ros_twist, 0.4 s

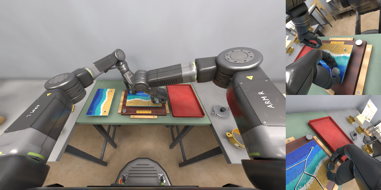R 448 -91 67, -1 0 -100, 26 -97 0, 30, tips 15 24 124, 23 69 125, 7 69 125, -10 40 66, -21 39 59. L 534 79 68, 0 0 -100, 67 74 0, 29, tips 15 -25 124, 24 -69 125, 6 -69 125, -10 -40 66, -22 -39 60. Base. Head 0 46. Camera 92 0 526, 66 0 -75, 0 -100 0

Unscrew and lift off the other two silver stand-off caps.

right_twist: {linear: {x: -0.002, y: 0.000, z: 0.000}, angular: {x: 0.00, y: 0.00, z: 0.02}}
right_gripper: {position: 0.017}
right_thumb: {thumb_x: 0.000, thumb_y: 0.004, thumb_z: 0.000}
right_index: {index_x: 0.000, index_y: -0.013, index_z: 0.000}
right_middle: {middle_x: 0.000, middle_y: -0.012, middle_z: 0.000}
right_ring: {ring_x: 0.000, ring_y: 0.000, ring_z: 0.000}
right_little: {little_x: 0.000, little_y: 0.000, little_z: 0.000}
left_twist: {linear: {x: 0.001, y: 0.000, z: 0.002}, angular: {x: 0.00, y: 0.00, z: 0.02}}
left_gripper: {position: 0.014}
left_thumb: {thumb_x: 0.000, thumb_y: -0.009, thumb_z: 0.000}
left_index: {index_x: 0.000, index_y: 0.012, index_z: 0.000}
left_middle: {middle_x: 0.000, middle_y: 0.012, middle_z: 0.000}
left_ring: {ring_x: 0.000, ring_y: 0.000, ring_z: 0.000}
left_little: {little_x: 0.000, little_y: 0.000, little_z: 0.000}
cmd_vel: {linear: {x: 0.000, y: 0.000}, angular: {z: 0.000}}
head: {pan: 0.00, tilt: 0.00}
